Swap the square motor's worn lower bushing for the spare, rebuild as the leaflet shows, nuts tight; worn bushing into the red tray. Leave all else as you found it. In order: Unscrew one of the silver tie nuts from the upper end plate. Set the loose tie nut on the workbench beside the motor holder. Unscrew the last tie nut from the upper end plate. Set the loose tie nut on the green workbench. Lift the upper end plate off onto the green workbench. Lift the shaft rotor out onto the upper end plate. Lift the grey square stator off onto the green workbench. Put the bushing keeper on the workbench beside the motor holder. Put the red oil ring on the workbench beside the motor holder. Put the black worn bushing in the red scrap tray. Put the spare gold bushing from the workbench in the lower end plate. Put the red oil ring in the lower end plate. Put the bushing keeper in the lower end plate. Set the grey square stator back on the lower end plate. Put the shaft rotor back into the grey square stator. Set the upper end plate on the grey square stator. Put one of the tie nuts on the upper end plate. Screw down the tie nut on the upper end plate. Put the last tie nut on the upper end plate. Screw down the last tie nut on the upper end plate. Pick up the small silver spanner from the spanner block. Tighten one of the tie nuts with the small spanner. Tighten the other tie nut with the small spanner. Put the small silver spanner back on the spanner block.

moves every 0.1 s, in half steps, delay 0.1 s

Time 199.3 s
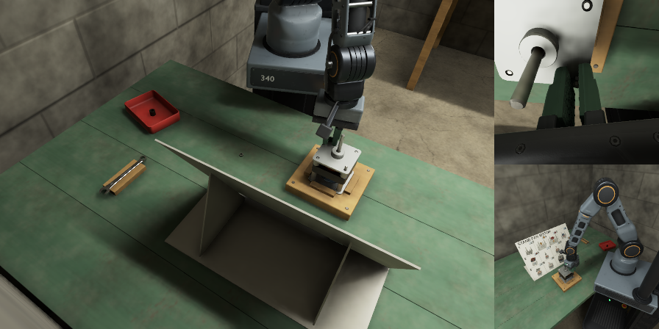C548 R553643394500600500407500538009e546518431

R501502502500614500500
R501502502499616498500
R501502502499616498500
R500502500500616500500
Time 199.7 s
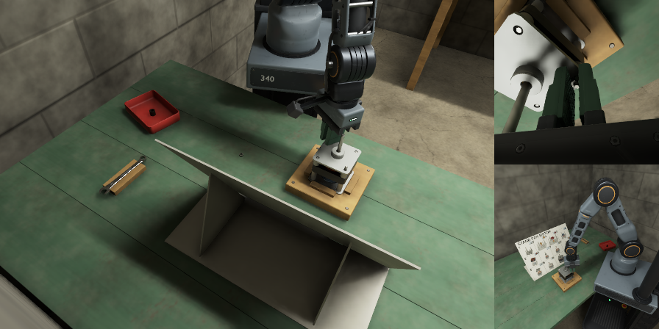C548 R553643394500600500468500595009e546518431

R500502500500616500500
R500502500499616498500
R500502500499614498500
R500502500500614500500
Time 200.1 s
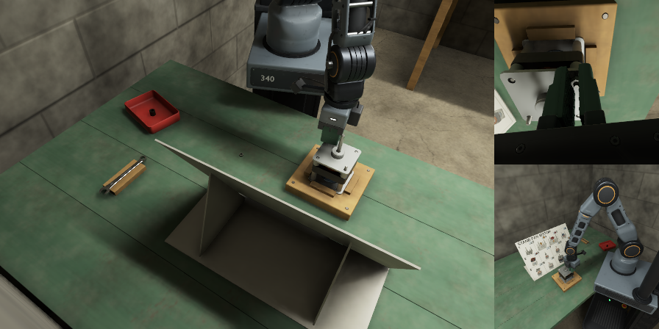C548 R553643394500600500552500585009e545518431

R500502500500616500500
R500502500499616498500
R500502500499616498500
R500502500500616500500
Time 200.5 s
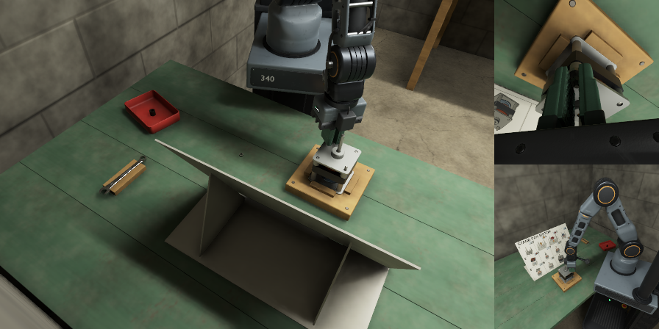C548 R553643394500600500599500515009e546518431

R500502500500616500500
R498502501499616498500
R498502501499616498500
R498500501500616500500
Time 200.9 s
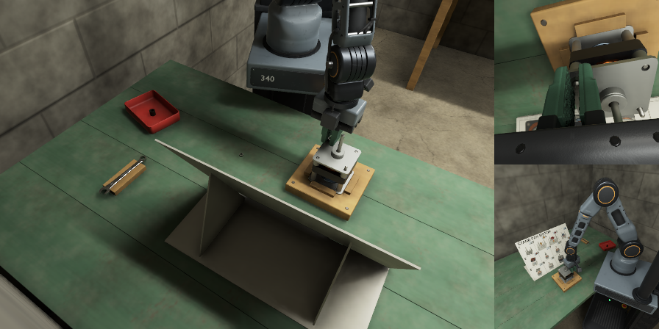C548 R553643394500600500575500434009e546518431

R498500501500616500500
R498502501500614500500
R498502501500614500500
R498502501499616498500
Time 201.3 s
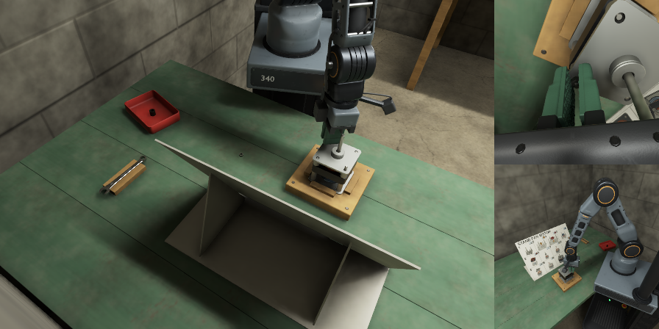C548 R553643394500600500498500400009e546518431

R498502501499608498500
R499500502500566500500
R499500502500524500500
hold
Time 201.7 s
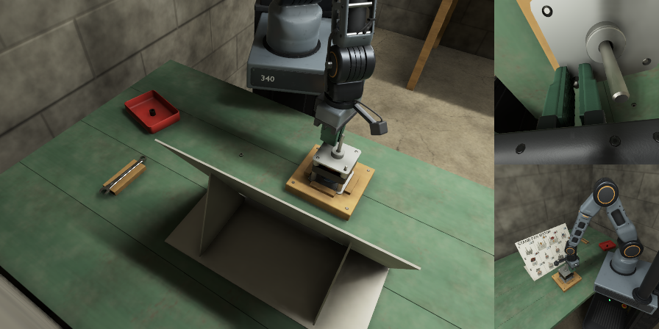C548 R553643394500600500433500426009e545518431

hold
R499500502500500500510
R499500502500500500507
hold
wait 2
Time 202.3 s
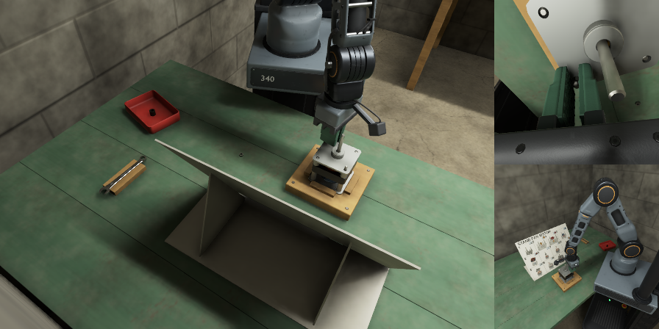C548 R553643394500600500431500428009e545518431

R499500498
R499500498500474500500
R500500500501428502500
R500500500501396502500
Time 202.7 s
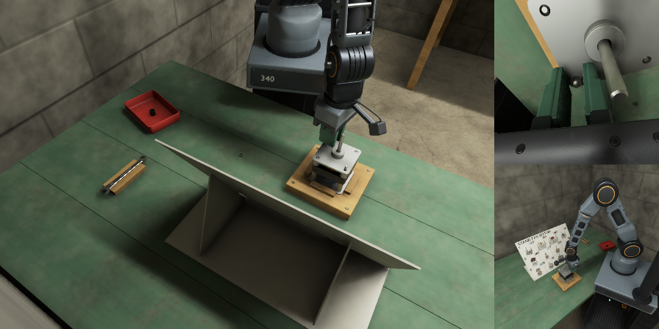C548 R553643394500600500437500422016e545518431

R500500500500388500500
R500500500500386500500
R500500500500386500500
R500500500500386500500
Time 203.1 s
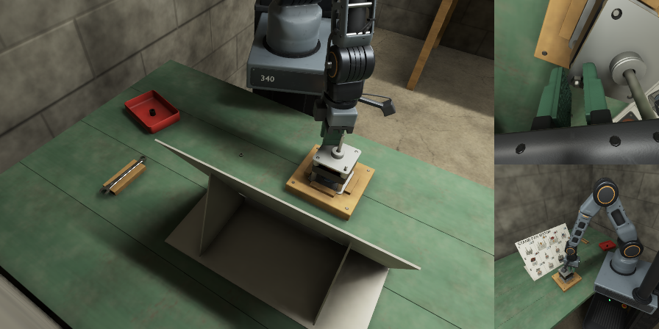C548 R553643394500600500514500401016e545518431

R500500500501386502500
R500500500501386502500
R500500500500386500500
R500500500500384500500
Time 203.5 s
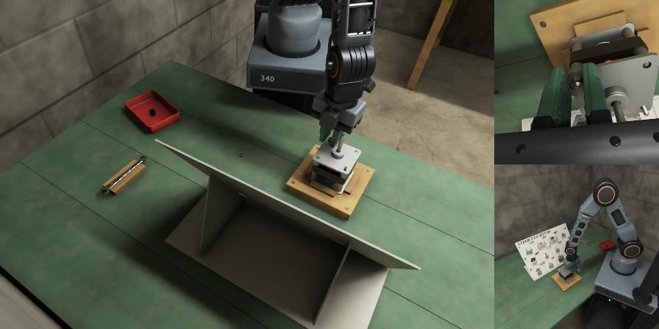C548 R553643394500600500585500447016e546518431

R500500500500386500500
R500500500500386500500
R500500500501386502500
R500500500501386502500
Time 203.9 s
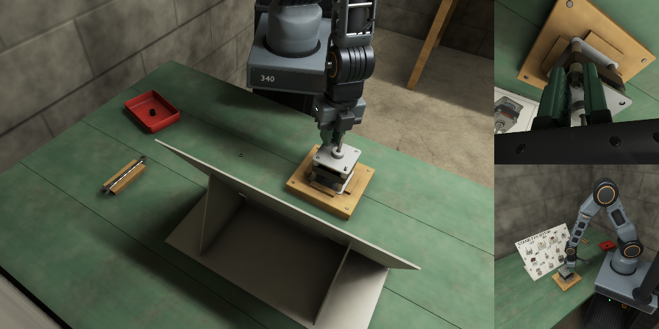C548 R553643394500600500595500531016e545518431

R500500500500386500500
R500500500500386500500
R500500500500386500500
R500500500500386500500
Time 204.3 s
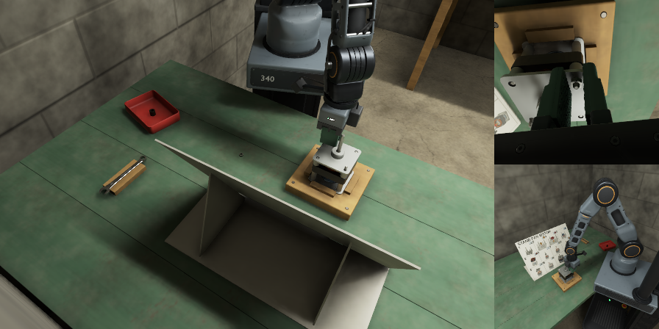C548 R553643394500600500537500593016e546518431

R500500500500386500500
R500500500501386502500
R500500500499386502500
R500500500500386500500
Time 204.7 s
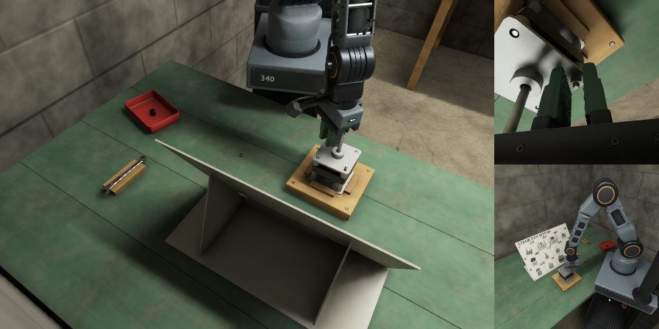C548 R553643394500600501453499588016e546518431

R498500501500386500500
R498500499500412500484
R500500500500458500500
hold
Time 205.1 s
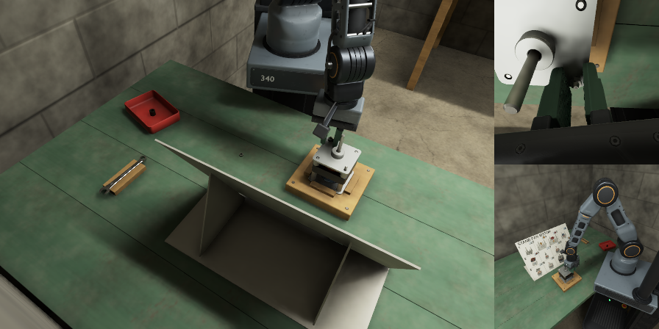C548 R553643394500600500404500528016e546518431

hold
R500500500500500500500
hold
R500500500500526500500
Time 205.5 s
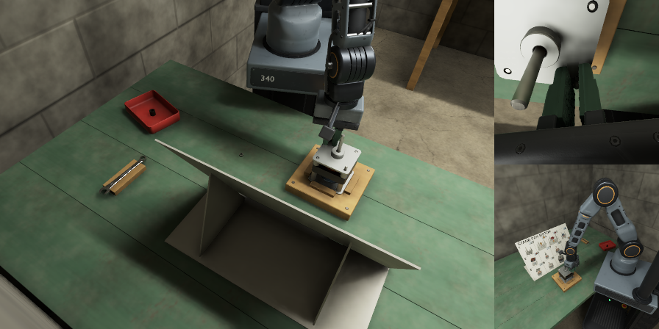C548 R553643394500600500403500523009e546518431

R500500500500572500500
R500500500500604500500
R500500500499614498500
R500500500499614498500
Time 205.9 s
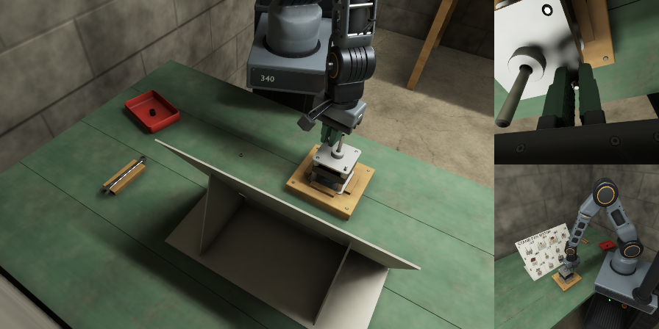C548 R553643394500600500432500573009e546518431

R500500500500614500500
R500500500500614500500
R500500500500614500500
R500500500499612498500
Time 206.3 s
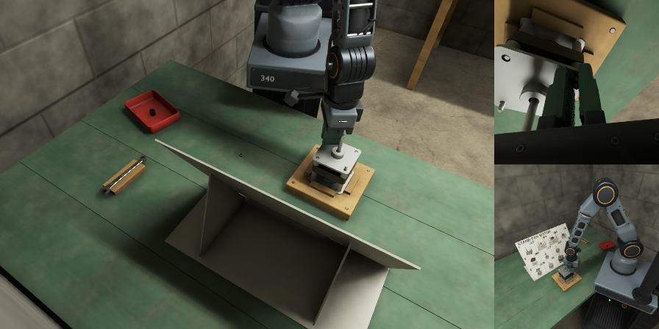C548 R553643394500600500512500599009e546518431

R500500500499612498500
R500500500500616500500
R500500500500614500500
R500500500499614498500
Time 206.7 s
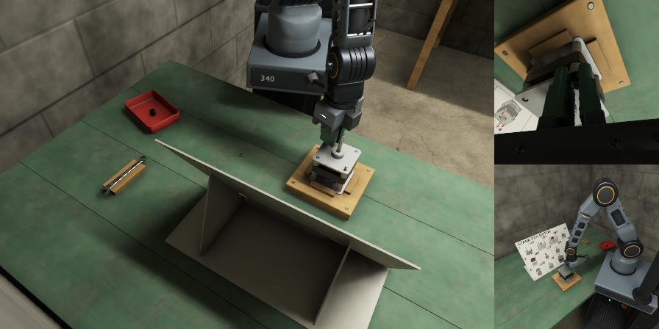C548 R553643394500600500584500555009e546518431

R500500500499616498500
R500500500500614500500
R500500500500614500500
R500500500499614498500
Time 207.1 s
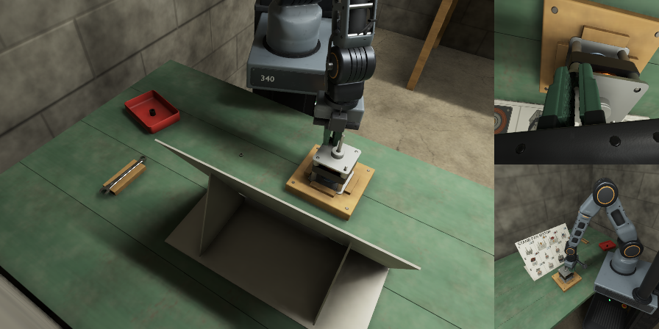C548 R553643394500600500596500471009e546518431

R500500500499614498500
R500500500499614498500
R500500500500614500500
R500500500500614500500
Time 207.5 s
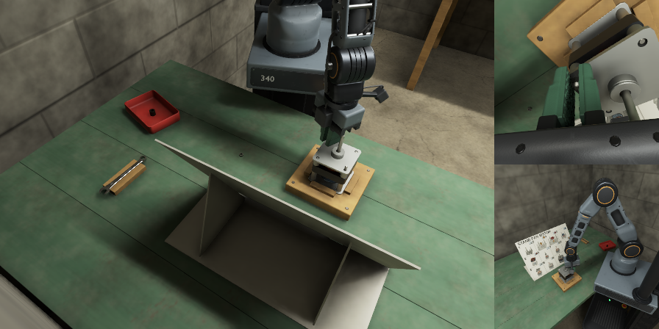C548 R553644394500600500540500408009e546518431

R500500500499614498500
R500500500499614498500
R500500500500614500500
R500500500500588500500
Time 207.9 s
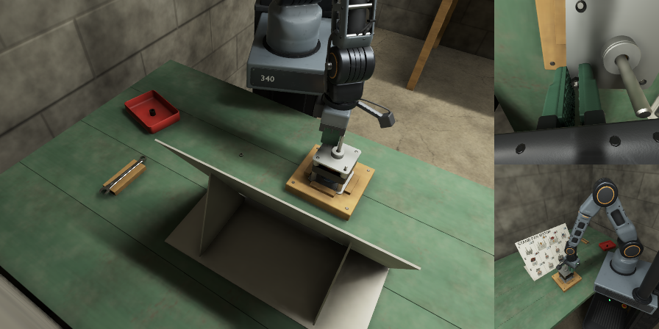C548 R553644394500600500455500411009e546518431

R500500500500542500500
R500500500500510500500
hold
hold
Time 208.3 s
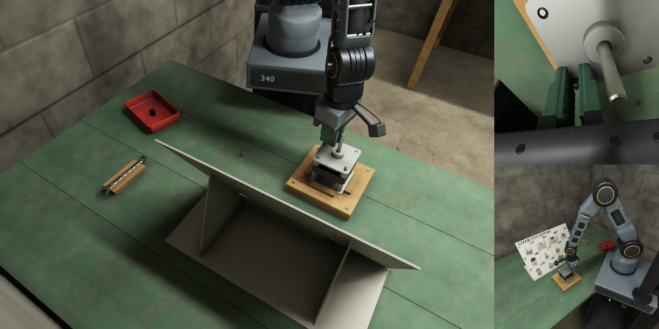C548 R553644394500600500431500428009e546518431

R500500500500500500510
R500500500500500500507
hold
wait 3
R500500500500474500500
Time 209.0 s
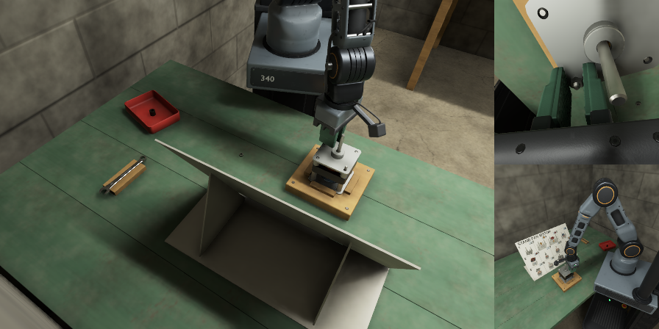C548 R553644394500600500431500428016e546518431

R500500500500428500500
R500500500500396500500
R500500500500388500500
R498500501500386500500
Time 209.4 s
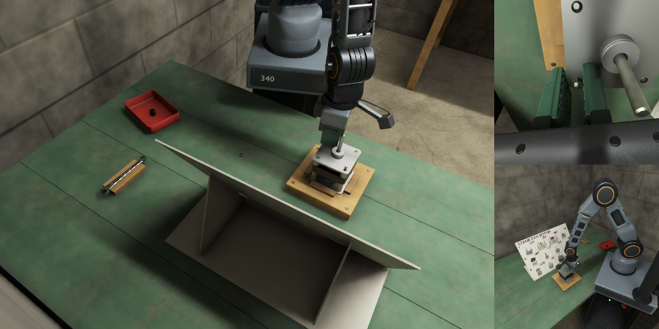C548 R553644394500600500471500404016e546518431

R498500501500386500500
R500500500498386501500
R500500500498386501500
R500500500501384502500
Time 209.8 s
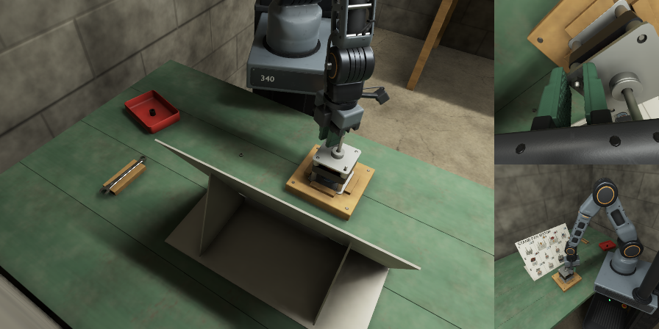C548 R553644394500600500554500416016e546518431

R500500500501386502500
R500498500500386500500
R500500500500386500500
R499500498501386502500
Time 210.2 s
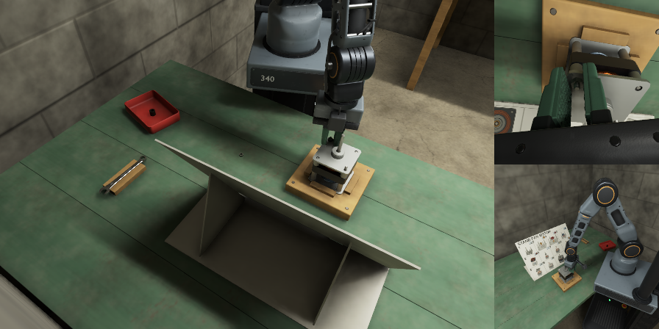C548 R553643394500600500599500488016e546518431

R499500498501386502500
R500500500500386500500
R501500502500386500500
R500500500500386500500
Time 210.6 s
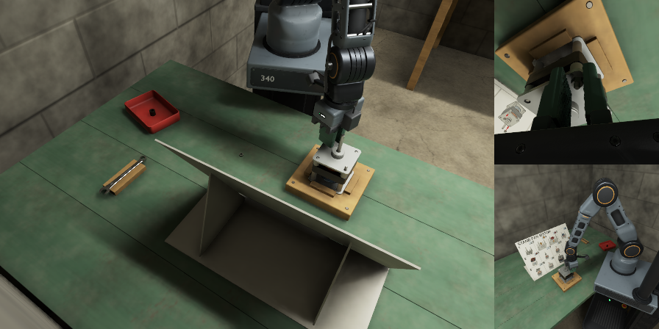C548 R553644394500600500573500569016e546518431

R500500500501386502500
R500500500501386502500
R500500500500388500500
R500500500500386500500
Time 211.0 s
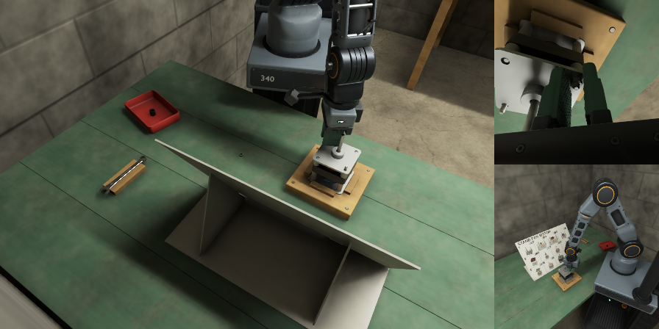C548 R553644394500600500494500600016e546518431

R500500500500384500500
R500498500500386500500
R498498501500386500500
R498500501500412500484
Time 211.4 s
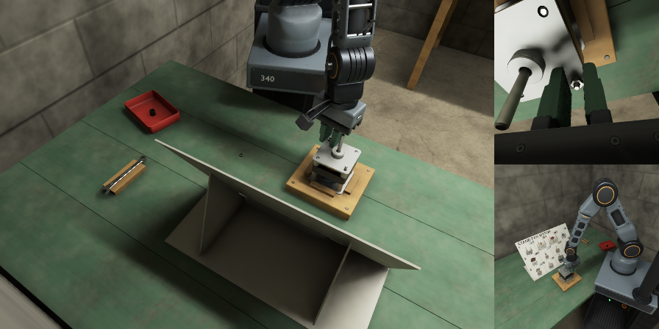C548 R553643394500600500420500560016e546518431

R500500500500460500500
hold
hold
hold
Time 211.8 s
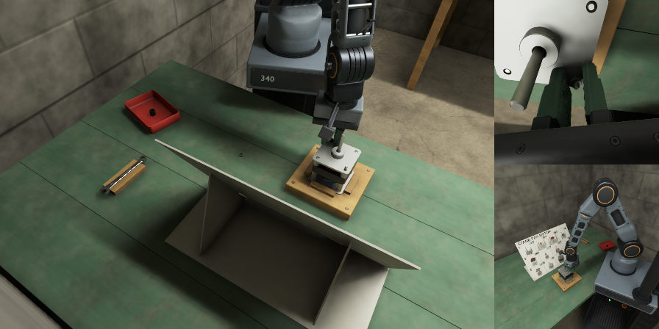C548 R553643394500600500403500524013e545518431

hold
R500500500500524500500
R500500500500568500500
R500500500500600500500
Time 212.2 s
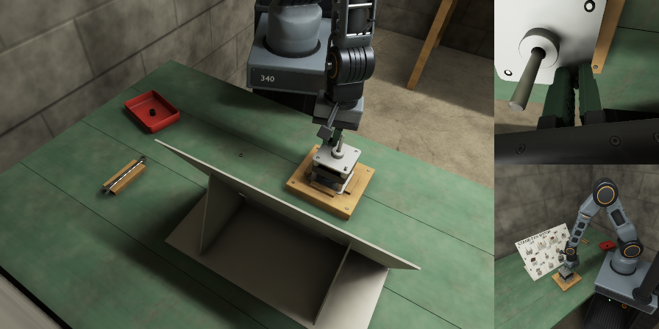C548 R553643394500600500405500531009e546518431

R500500500500608500500
R500500500500610500500
R500500500500608500500
R500500500500610500500
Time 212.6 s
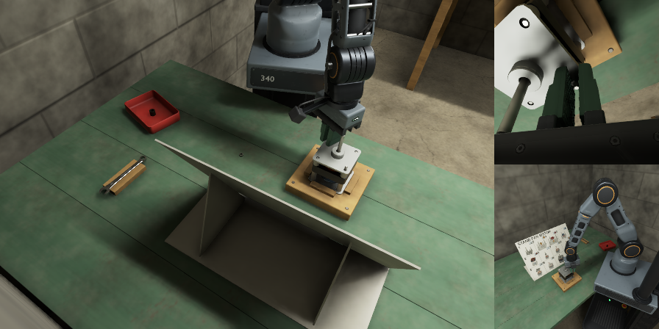C548 R553643394500600500455500589009e546518431

R500500500500610500500
R500500500499610498500
R500500500499608498500
R500500500500608500500
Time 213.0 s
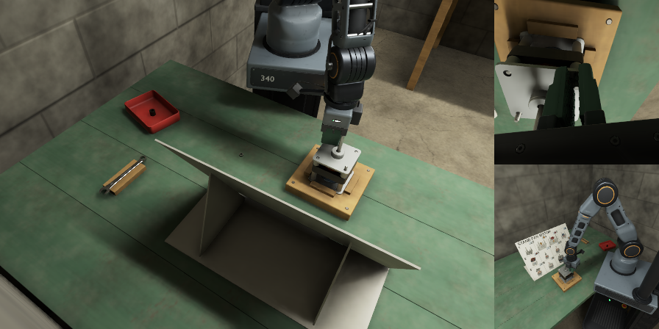C548 R553643394500600500537500593009e546518431

R500500500500608500500
R500500500500610500500
R500500500499610498500
R500500500499608498500
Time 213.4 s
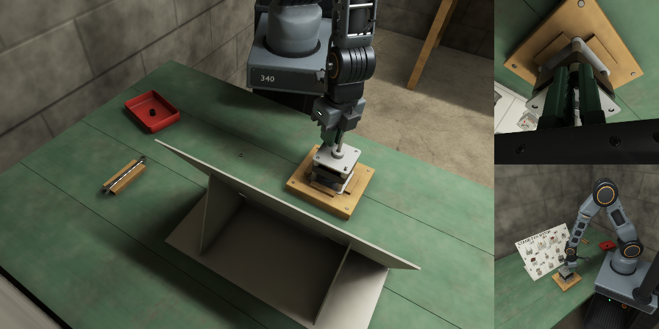C548 R553644394500600500594500535009e546518431

R500500500500610500500
R500500500500610500500
R500500500499610498500
R500500500499610498500
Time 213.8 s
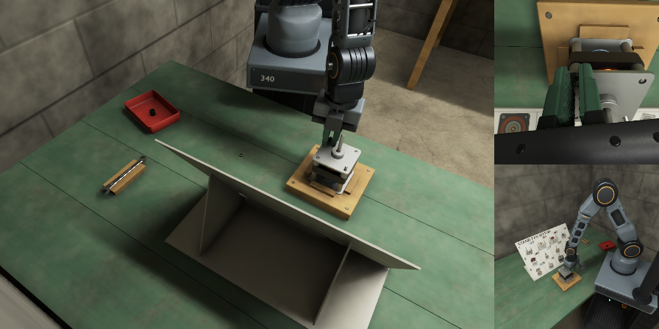C548 R553644394500600500589500454009e546518431

R500500500499610498500
R500500500500584500500
R500500500500540500500
hold
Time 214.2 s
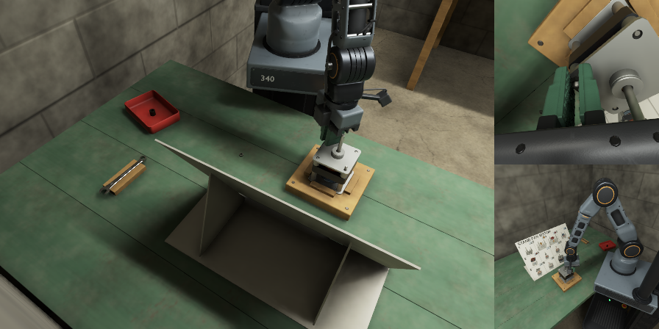C548 R553644394500600500533500405009e546518431

hold
R500500500500500500510
R500500500500500500507
hold
hold
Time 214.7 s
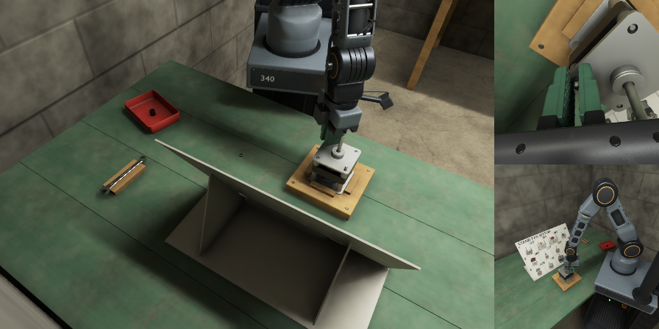C548 R553644394500600500528500404009e546518431

R500500500500492500500
R500500500500454500500
R500500500500412500500
R500500500500392500500
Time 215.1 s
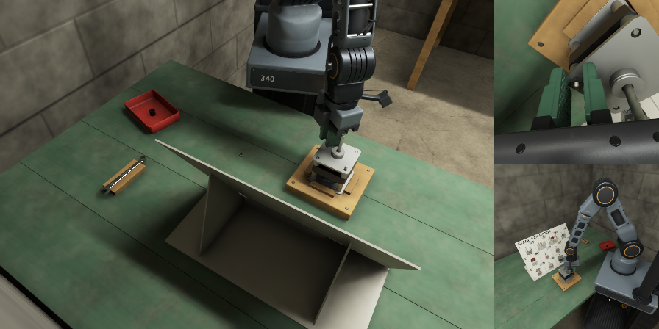C548 R553644394500600500542500409016e546518431

R498500501500390500500
R498500501500390500500
R500500500500392500500
R500500500500390500500
